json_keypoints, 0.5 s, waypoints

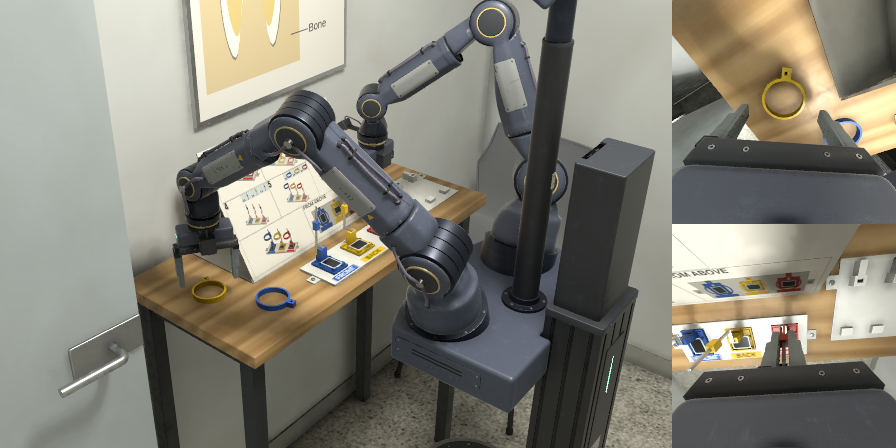R 431 -102 959, 0 0 -100, 0 -100 0, 11. L 521 338 911, 0 -1 -100, -55 -83 0, 100. Base. Camera -602 1306 1868, 55 -68 -50, -78 -63 0
{"right": {"points": [430.8, -101.6, 1079.4, 430.9, -86.6, 959.4, 430.8, -117.3, 959.5]}, "left": {"points": [521.0, 339.0, 1031.1, 487.9, 288.4, 911.3, 554.5, 388.4, 910.9]}, "base": [0.0, 0.0, 0.000]}

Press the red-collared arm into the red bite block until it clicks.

{"right": {"points": [428.9, -102.7, 1066.9, 429.3, -92.0, 946.9, 429.0, -112.0, 946.8]}, "left": {"points": [521.1, 339.3, 1031.0, 487.9, 288.6, 911.2, 554.5, 388.7, 910.8]}, "base": [0.2, 0.5, 0.001]}
